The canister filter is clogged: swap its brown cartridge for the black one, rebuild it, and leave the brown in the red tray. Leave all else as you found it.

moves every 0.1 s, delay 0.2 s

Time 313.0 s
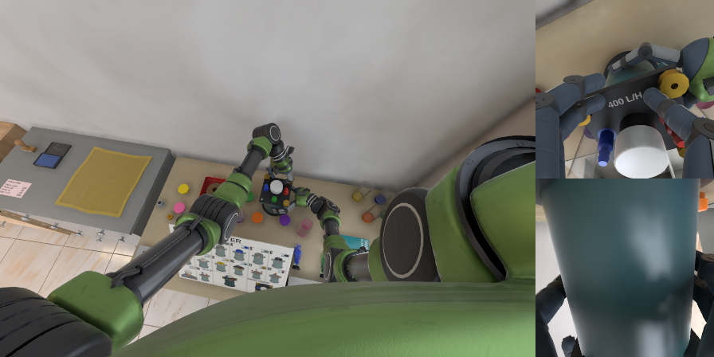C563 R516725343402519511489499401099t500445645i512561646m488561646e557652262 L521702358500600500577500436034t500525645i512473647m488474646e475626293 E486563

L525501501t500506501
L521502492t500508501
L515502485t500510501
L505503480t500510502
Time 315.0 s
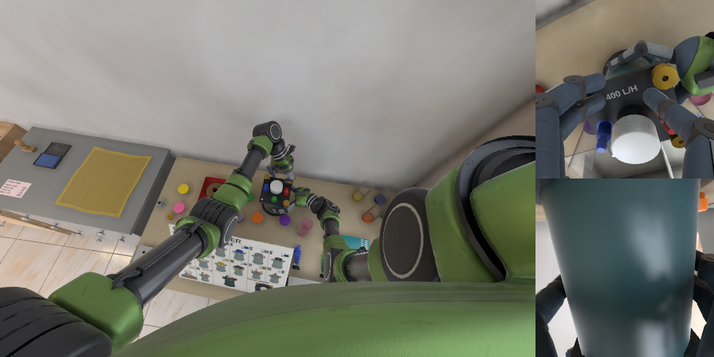C563 R516725343402519511489499401099t500445645i512561646m488561646e557652261 L522698355500600500578500437037t500527645i512473647m488474646e473630288 E486563

L515509495500468500500
L506512498500476499500
L502512500500486499500
hold
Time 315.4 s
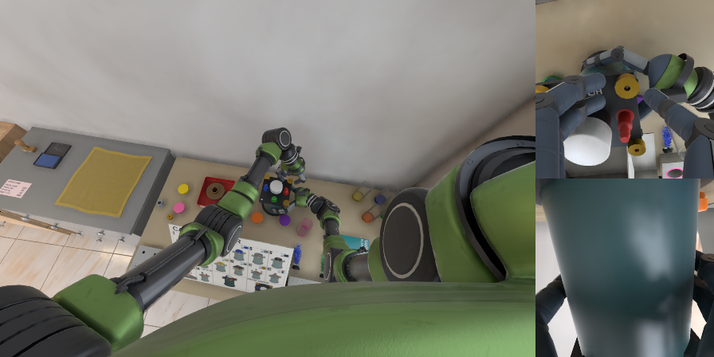C563 R516725343402519511489499401099t500445645i512561646m488561646e556652261 L531700352499600500593501463037t500528645i512473647m488474646e474634282 E486563

L500505501
hold
hold
hold
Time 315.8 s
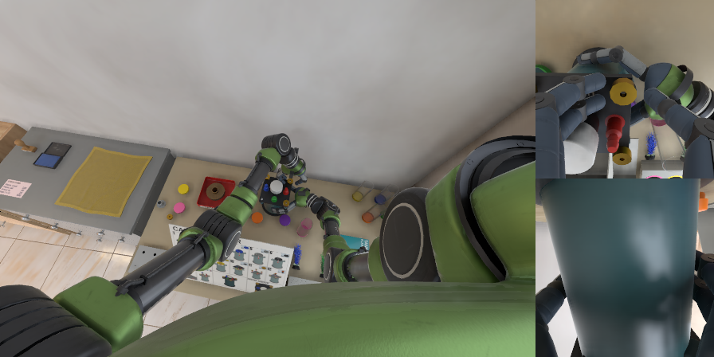C563 R516725343402519511489499401099t500445645i512561646m488561646e557652261 L531702351500600500596500471037t500528645i512473647m488474646e474635281 E486563

L497501503500522500500
L494500505500540500500
L492499507500540500500
L491500506
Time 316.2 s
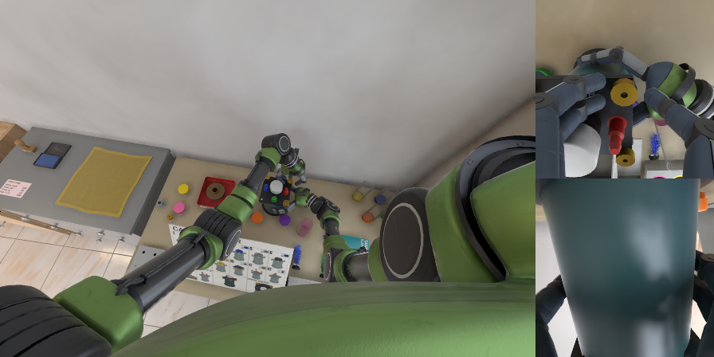C563 R516725343402519511489499401099t500445645i512561646m488561646e557652262 L531702352500600500590501456037t500528645i512474646m488474646e476632285 E486563

L487500502
L481500497
L477500497
L476501501
